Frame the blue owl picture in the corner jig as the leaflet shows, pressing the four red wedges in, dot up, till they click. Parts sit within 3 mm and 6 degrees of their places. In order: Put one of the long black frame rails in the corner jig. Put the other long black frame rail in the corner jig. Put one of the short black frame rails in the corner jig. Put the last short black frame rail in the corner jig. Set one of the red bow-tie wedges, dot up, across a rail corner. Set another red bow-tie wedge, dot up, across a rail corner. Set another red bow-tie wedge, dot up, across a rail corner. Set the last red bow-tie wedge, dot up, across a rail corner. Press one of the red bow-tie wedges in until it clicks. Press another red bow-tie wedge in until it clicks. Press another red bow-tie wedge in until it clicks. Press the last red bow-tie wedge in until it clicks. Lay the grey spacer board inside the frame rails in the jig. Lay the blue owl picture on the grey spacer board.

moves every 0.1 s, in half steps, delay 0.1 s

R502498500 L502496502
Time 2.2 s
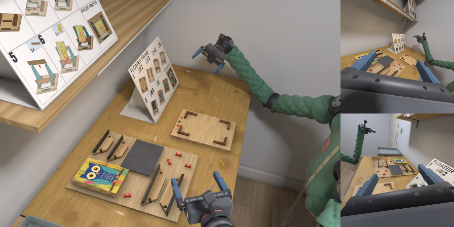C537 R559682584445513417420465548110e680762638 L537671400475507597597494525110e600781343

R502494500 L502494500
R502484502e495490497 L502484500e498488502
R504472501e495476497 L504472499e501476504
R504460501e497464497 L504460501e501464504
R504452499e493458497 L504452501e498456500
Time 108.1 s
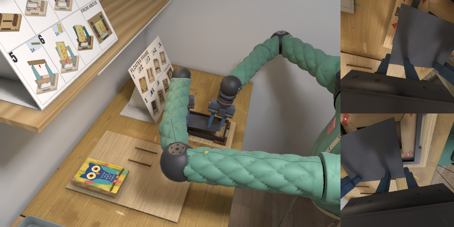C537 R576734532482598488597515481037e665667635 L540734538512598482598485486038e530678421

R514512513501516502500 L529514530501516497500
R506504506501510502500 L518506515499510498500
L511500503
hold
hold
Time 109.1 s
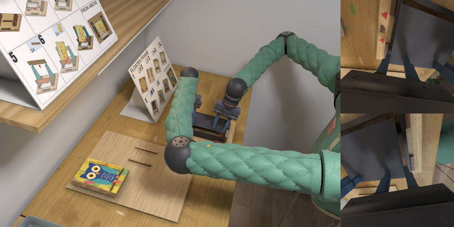C537 R582737536482598490594515470037e672668636 L548737546510598482596486475038e533679429

R500508500 L511510499
R498512501 L506514499
R497512502 L507514500
R499512503 L508512502
R499508503 L508508502
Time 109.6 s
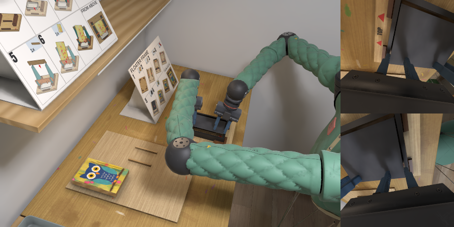C537 R583740536482598490594515470037e674669636 L549740547510598482596486475038e534681430

R499506503 L507506500
hold
R497500499 L508502498
hold
hold
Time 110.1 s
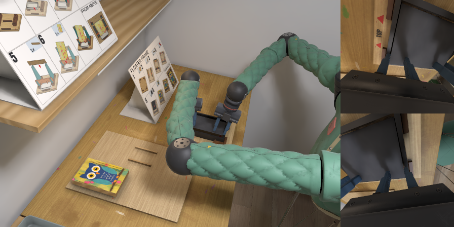C537 R584742537482598491594515470037e674669636 L549742547510598482596486475038e534682431

L505496497
hold
R499496498 L503496498
R503498498 L499498498
R507498496 L497496499
R509496495 L496496500
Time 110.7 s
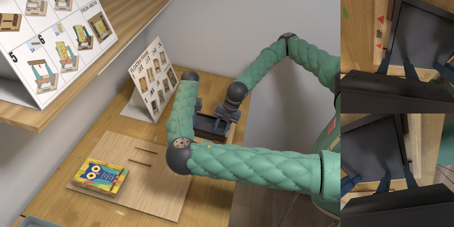C537 R584742537481598491594515470036e675669636 L549742547510598482596485474036e534682431

hold
hold
hold
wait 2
R502498496e496494500 L501496495
hold
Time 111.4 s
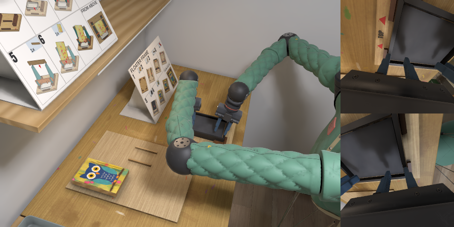C537 R585742537481598491594515470036e675669636 L548742548511598482595485475036e534682431

R501496495
hold
hold
R504484500 L498484501
R510470497 L492470502
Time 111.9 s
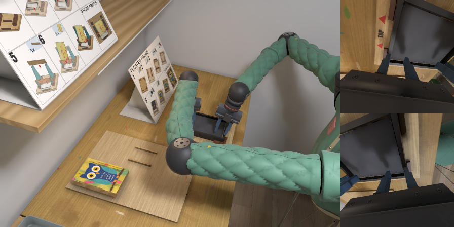C537 R585742536481598491594515470036e675668636 L548742547511598482595485475036e534682431

R519458494 L484456504
R523452487500498500492 L472448500500498500492
R499450478503488501500 L455448482501490497500
R466454464504478502490 L437456458501480497493
R432472458504476502500e414502487 L426474431502476496500
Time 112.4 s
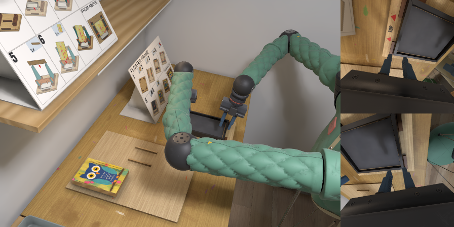C537 R586731533480598491596517476026e675665637 L540731546513598483597484479026e532676429

R415488456502474503500e402504478 L424486419502474496500
R408494456503466505500 L424494412503466494500
R410494459502458508500 L430494413503460494500
R409494462503458510500 L431494413504460495500
R406496461503460510500 L428494410504460495500
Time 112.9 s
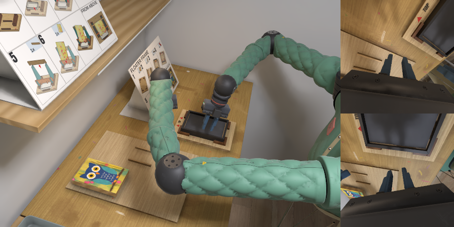C537 R563729523480597487598521506026e652667631 L520728525521597491598479508026e527677407

R406496461502462508500e415506464 L429498409504462495500
R403496463502462508500e415500461 L431496408504464495500
R398496464502462508500 L430496406504464495500
R400496463502464508500 L433496407506464494500
R399496464501464506500 L436498408505464497500
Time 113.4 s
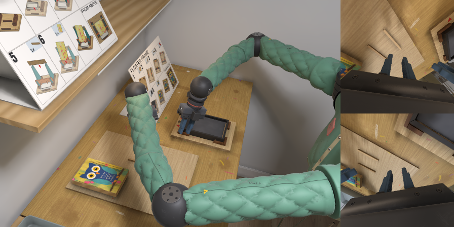C537 R537728513479596482588527540026e630667622 L501728501527596503588474539026e526679382

R400498465500464507500 L440498412505464497500
R396498463498464508500e424508447 L438496411506464499500
R395498461498464508500 L438498411506464499500
R392496456498462508500 L438496411506462499500
R394498455498462508500 L440500415506462499500
